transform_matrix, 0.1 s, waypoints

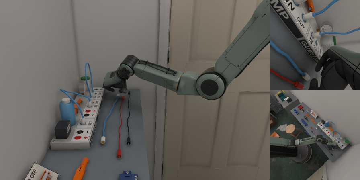R 769 -70 35, 16 -62 -77, 97 23 2, 12, tips 22 34 129, 23 79 130, 8 52 89, -14 48 80. Base. Camera 106 768 467, 51 -77 -37, -84 -55 0
matrix: -0.165 0.973 0.159 0.769 0.751 0.229 -0.619 -0.070 -0.639 0.018 -0.769 0.035; gripper: 0.012; thumb: 0.022 0.034 0.129; index: 0.023 0.079 0.130; middle: 0.008 0.052 0.089; ring: -0.014 0.048 0.080
base: 0.000 0.000 0.000

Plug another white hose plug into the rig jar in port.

matrix: -0.243 0.942 0.232 0.772 0.731 0.335 -0.594 -0.074 -0.638 0.025 -0.770 0.029; index: 0.023 0.078 0.130; ring: -0.013 0.049 0.080
